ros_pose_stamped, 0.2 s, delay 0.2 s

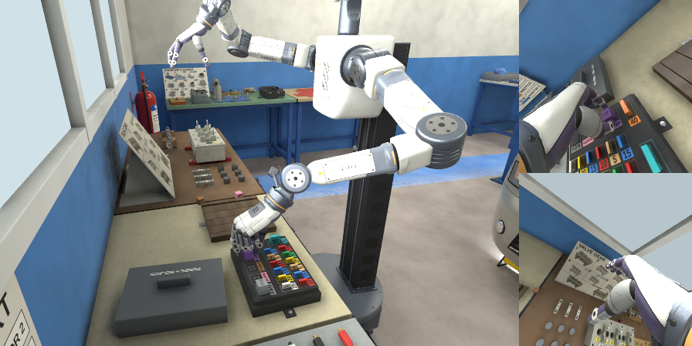R 595 -63 1261, 0 0 -100, 100 0 0, 96, tips 15 -12 123, 21 106 124, 4 106 125, -13 107 122, -28 104 102. L 484 479 862, 5 1 -100, -99 -11 -5, 13, tips 16 -28 124, 15 -68 125, 7 -45 63, -10 -43 57, -22 -41 51. Base. Camera 579 1133 1352, -17 -90 -39, -98 19 0
right_pose: {position: {x: 0.5954, y: -0.0629, z: 1.2612}, orientation: {x: -0.707, y: -0.707, z: 0.000, w: 0.000}}
right_gripper: {position: 0.0960}
right_thumb: {thumb_x: 0.0150, thumb_y: -0.0120, thumb_z: 0.1231}
right_index: {index_x: 0.0211, index_y: 0.1056, index_z: 0.1242}
right_middle: {middle_x: 0.0040, middle_y: 0.1063, middle_z: 0.1253}
right_ring: {ring_x: -0.0125, ring_y: 0.1067, ring_z: 0.1216}
right_little: {little_x: -0.0281, little_y: 0.1044, little_z: 0.1022}
left_pose: {position: {x: 0.4841, y: 0.4789, z: 0.8622}, orientation: {x: -0.744, y: 0.668, z: -0.018, w: 0.020}}
left_gripper: {position: 0.0133}
left_thumb: {thumb_x: 0.0164, thumb_y: -0.0280, thumb_z: 0.1241}
left_index: {index_x: 0.0151, index_y: -0.0681, index_z: 0.1253}
left_middle: {middle_x: 0.0066, middle_y: -0.0445, middle_z: 0.0631}
left_ring: {ring_x: -0.0099, ring_y: -0.0429, ring_z: 0.0566}
left_little: {little_x: -0.0218, little_y: -0.0412, little_z: 0.0514}
base: {forward: 0.0000, left: 0.0000, turn_left: 0.000}

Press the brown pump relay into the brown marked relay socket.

right_pose: {position: {x: 0.5954, y: -0.0630, z: 1.2611}, orientation: {x: -0.707, y: -0.707, z: 0.000, w: 0.000}}
right_thumb: {thumb_x: 0.0149, thumb_y: -0.0120, thumb_z: 0.1231}
left_pose: {position: {x: 0.4862, y: 0.4695, z: 0.8845}, orientation: {x: -0.747, y: 0.665, z: -0.009, w: 0.023}}
left_gripper: {position: 0.0165}
left_thumb: {thumb_x: 0.0148, thumb_y: -0.0241, thumb_z: 0.1241}
left_index: {index_x: 0.0150, index_y: -0.0695, index_z: 0.1253}
left_middle: {middle_x: 0.0066, middle_y: -0.0440, middle_z: 0.0701}
left_ring: {ring_x: -0.0098, ring_y: -0.0392, ring_z: 0.0636}
left_little: {little_x: -0.0209, little_y: -0.0396, little_z: 0.0586}
base: {forward: 0.0000, left: 0.0002, turn_left: 0.000}
